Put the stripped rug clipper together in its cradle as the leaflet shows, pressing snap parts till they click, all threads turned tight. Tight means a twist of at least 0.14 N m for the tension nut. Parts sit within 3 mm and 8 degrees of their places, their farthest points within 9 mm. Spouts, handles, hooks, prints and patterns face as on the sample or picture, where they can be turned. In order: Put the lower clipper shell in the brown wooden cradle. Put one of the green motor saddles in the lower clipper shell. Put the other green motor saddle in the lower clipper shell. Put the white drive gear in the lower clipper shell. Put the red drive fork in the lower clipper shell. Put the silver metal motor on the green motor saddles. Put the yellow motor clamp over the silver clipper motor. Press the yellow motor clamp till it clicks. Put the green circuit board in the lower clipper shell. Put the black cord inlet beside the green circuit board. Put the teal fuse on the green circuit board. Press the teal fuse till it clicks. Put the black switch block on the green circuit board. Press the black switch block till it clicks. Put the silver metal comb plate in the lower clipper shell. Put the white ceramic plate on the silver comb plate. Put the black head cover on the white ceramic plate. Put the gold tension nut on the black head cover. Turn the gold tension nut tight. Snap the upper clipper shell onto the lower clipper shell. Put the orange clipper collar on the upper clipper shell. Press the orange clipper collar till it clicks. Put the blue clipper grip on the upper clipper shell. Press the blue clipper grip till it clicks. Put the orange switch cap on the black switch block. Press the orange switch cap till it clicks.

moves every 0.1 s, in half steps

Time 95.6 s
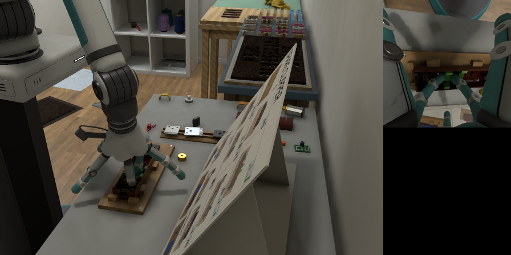C530 R467635426502599515588491546156t500373621i612464629m507512647r431595629l488496646e423489456

Rt500502502m501502500l498499500
hold
Rt500502502m501502500
Rt500502502m501502500l498499500
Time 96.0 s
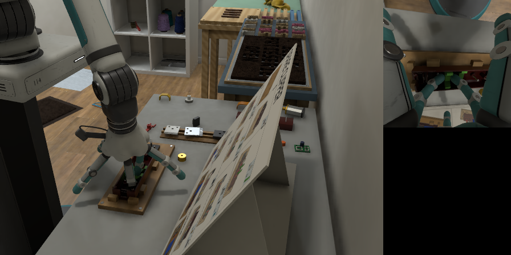C530 R467635426502599515588491546157t500375623i612464629m509514647r431595629l488496645e423489456

Rt500502502m502502500
Rt500502502m501501500l498500500
Rl497500500
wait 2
Rm502501500l498499500
Rl498499500
Rl498499500
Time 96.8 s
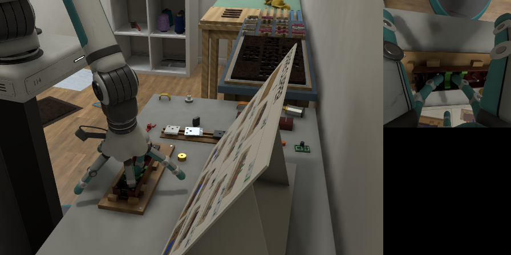C530 R467635426502599515588491546157t500378625i612464629m511516647r431595629l484495645e423489456

Rm502502500l498499500
Rl498499500
Rl497500500
Rm502502500l497500500
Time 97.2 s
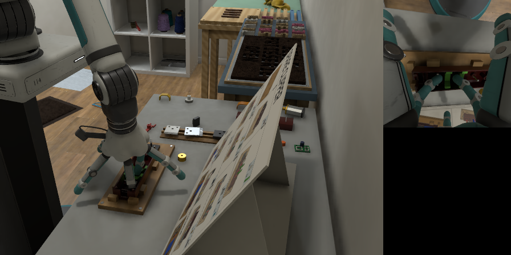C530 R467635426502599515588491546158t500378625i612464629m512517646r431595629l483494644e423489456

R498498502l497501501
Rm502502500
Rm502502501l499502501
Rm503503502l500502501
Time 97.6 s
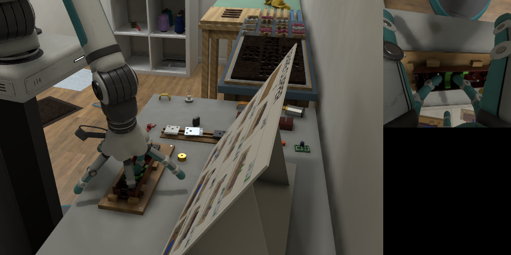C530 R467634426502599515588491546158t500378625i612464629m513518646r431595629l482494645e423489456

Rm502502502l501503500
R498496500t500504502m503502502l502502500
R498476502494500502500m503502502
R500454504486500501500
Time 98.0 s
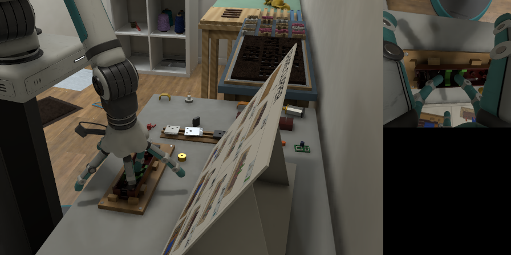C530 R467631426502599512588493546158t500381627i612464629m515519648r431595629l483496645e422487458

R500446504480498503500m499500500l500499500
R500450502478498502500m498499499l499499501
R500470500486500501500
Rm499499499
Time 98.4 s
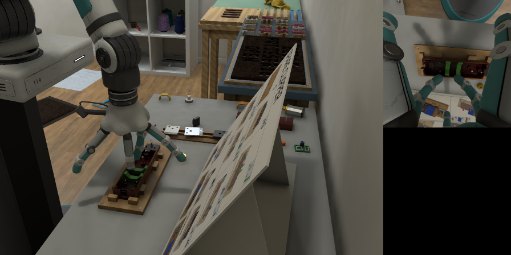C530 R467623427501600500588499547157t500382627i612464629m514519647r431595629l483495646e417481466

Rm499499499l500499501
R498498500
Rt500501501m498498500r501499501l490496500
Rt500513511r507490509l491497499
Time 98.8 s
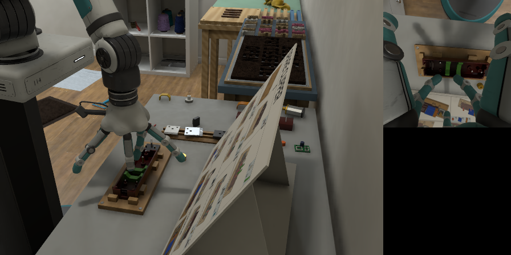C530 R467623426501600500588499547155t500383628i612464629m513518647r432594630l479493646e417481466

Rt500528519r510486512l480494506
Rt500525516r512484512l480494505
Rt500534514r512483511l479493504
Rt500535510r513483509l479493502
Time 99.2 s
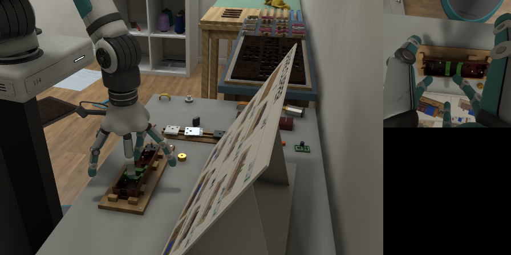C530 R467623426501600500588499547114t500419649i612464629m512517647r445576644l456486651e417481466

Rt500537506r513482507l479493500
Rt500537501r513482506l478493499
Rt500538496r513482504l478493497
Rt500531493r513482502l479493495
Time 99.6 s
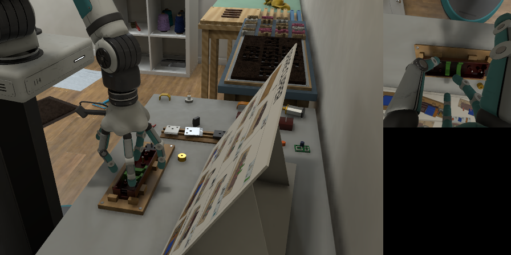C530 R467623426501600500588499547064t500467651i612464629m512517647r461554651l430477651e417481466

Rr513482501l479493494
Rr513482499l479493492
Rr512483498l480493490
R498498504500498500500t500502500i501500500m499498500r511485495l473491483
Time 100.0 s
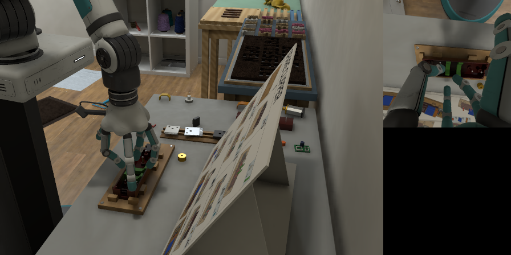C530 R467623426501600500588499547038t500480647i612463629m512517647r476533651l405469641e417481466

R504500524500492502500t500502500r509487496
R512500551500484502500r508489497
R522500584500474500500r507490499
R528500608500468498500r502497499l499500499
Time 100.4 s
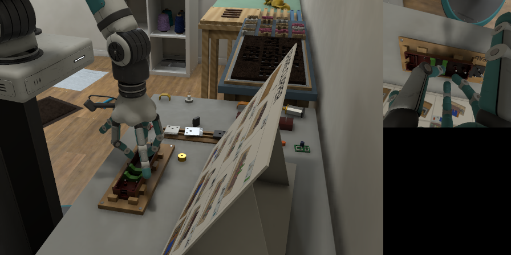C530 R471623440500600500580500560025t500481647i613463629m511515647r486520647l387463629e418480471

R533500621500464500500t500506497i499500501m497496497r502497497l502501501
R535500623500462500500t500501500i500500499m500500499r501498500l500501500
R533500623502460500500m500501500r502497500l499500499
R533500623502460498500t500497501i501500499
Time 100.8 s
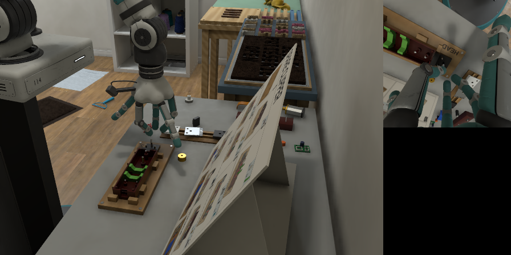C530 R478624466500600499560501580021t500483646i610464632m510514646r487517646l388464629e420479482

R533500625502462498500t500499500m501501501r501500500
R533500625502462500500t500499500i502499498r502498500
R535500623502462500500i503499497
R535500623502462500500i503499497
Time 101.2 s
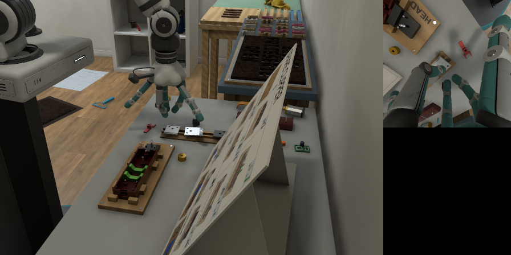C530 R486624493500600499535501594021t500482646i611464631m511515646r489516646l387464629e424480493

R535500623502462500500
R533500623502460500500
R535500623502460500500
R535500621502462498500
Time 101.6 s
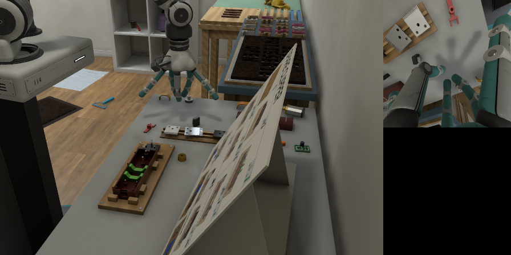C530 R494624520500600499506501600021t500482646i611464631m511515646r489515646l387464629e429483504

R533500619502464498500
R530500609502466500500
R520506578502474500500
R511512545502486500500
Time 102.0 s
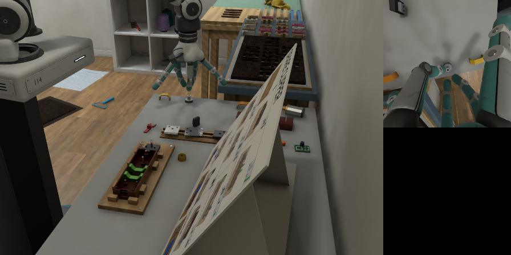C530 R499626540500600499484501599021t500482646i611464631m511515646r489515646l387464629e434488514

R505508518502494500500
R502502504
R498498500502500498500
hold
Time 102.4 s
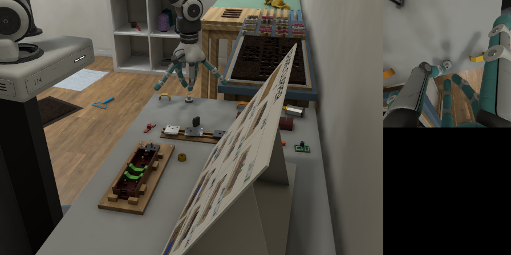C530 R500627542500600500483500599021t500482646i611464631m511515646r489515646l387464629e435490515

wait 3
R498498498
R498498496
hold
hold
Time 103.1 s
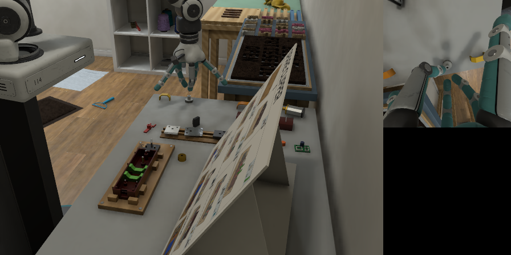C530 R500627542500600500483500599021t500482646i611464631m511515646r489515646l387464629e435490515

hold
R496512498
R496528498
R496534498
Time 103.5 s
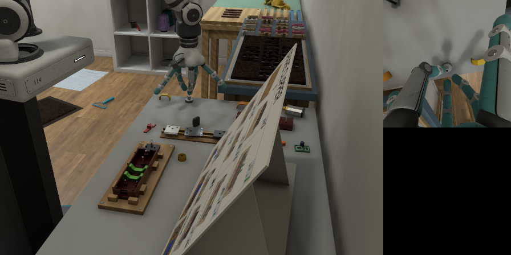C530 R500631542500600500483500599021t500482646i611464631m511515646r489515646l387464629e437491516

R498530498
R498526498
R498518500
R496510500
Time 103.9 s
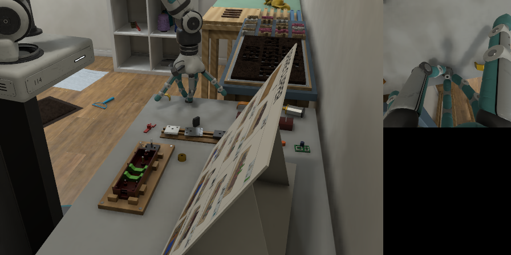C530 R500636541500600500483500599021t500482646i611464631m511515646r489515646l387464629e440494517

hold
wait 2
Rt500503500i501500498m498497500r501498500
Rt500504500m497496500r502496500
Rt500504500m497496500
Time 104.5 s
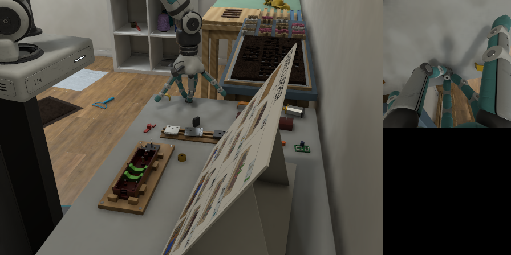C530 R500637541500600500483500599017t500484646i610465632m509513647r490514646l387464629e440494517

Rt500505500i503499497m497496500r503496500
Rt500504500m497496500r503496500
Rt500505500m497496500r503496500
Rt500503498m498497498r502498498l501500501
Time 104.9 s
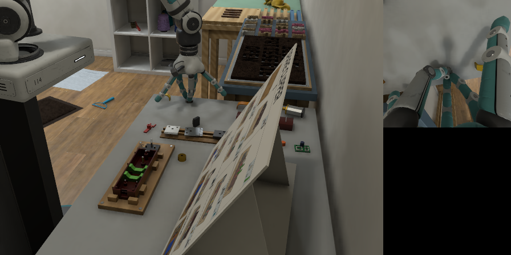C530 R500636542500600500483500599010t500487647i610465632m507510648r492511648l387464629e440494517

Rt500507495i501500499m496494495r504495496l503501503
Rt500510493i497501502m494492493r506492494l506502505
Ri494502505l506502505
R497490490500502500500t500510494i495501504m494493495l506502505
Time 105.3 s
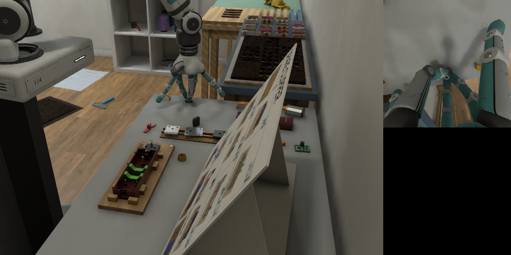C530 R500637541500600500483500599007t500489646i604466637m507508646r493510646l392465633e440494517

R492476473i497501502l506502505
R482464445500506500500t500508496i498500501m495495497r505493496l506502504
R472460414500510500500t500506497m496496497r504495496l506502504
R466458391500512500500i501500500l507502504
